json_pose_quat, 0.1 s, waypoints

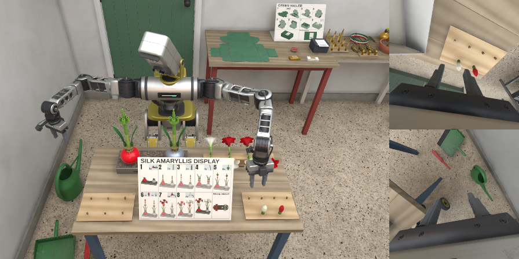R 191 -585 89, 0 0 -100, -45 -89 0, 64. L 555 405 159, 23 4 -97, -16 99 0, 45. Base. Camera 1368 65 1254, -73 4 -68, 3 100 3
{"right": {"position": [0.191, -0.585, 0.089], "rotation": [0.000, -0.973, 0.232, -0.001], "gripper": 0.064}, "left": {"position": [0.555, 0.405, 0.159], "rotation": [0.119, -0.080, 0.990, 0.010], "gripper": 0.045}, "base": [0.000, 0.000, 0.000]}

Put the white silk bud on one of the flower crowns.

{"right": {"position": [0.190, -0.586, 0.089]}, "left": {"position": [0.608, 0.431, 0.116], "rotation": [0.141, -0.019, 0.990, 0.002]}}
